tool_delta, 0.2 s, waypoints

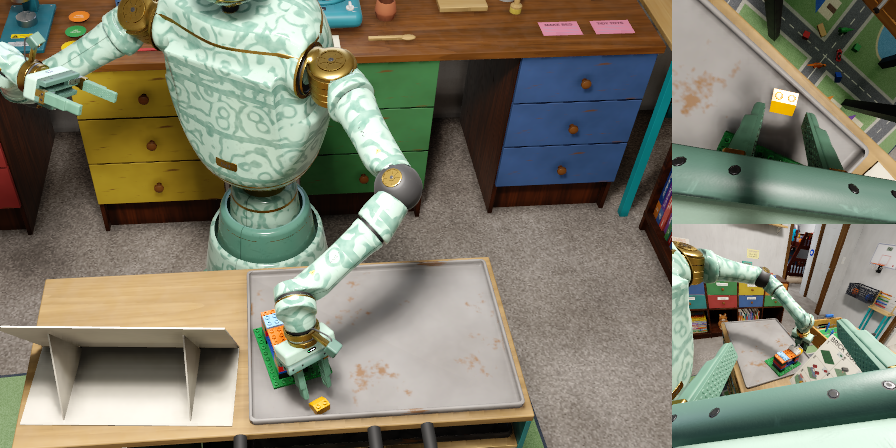R -450 1016 1326, 91 11 -40, -33 -39 -86, 110. L -11 1427 954, 19 94 -27, -83 1 -56, 42. Base. Camera 1490, 2 71 70, 100 -2 0

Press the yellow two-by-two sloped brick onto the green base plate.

L500501500
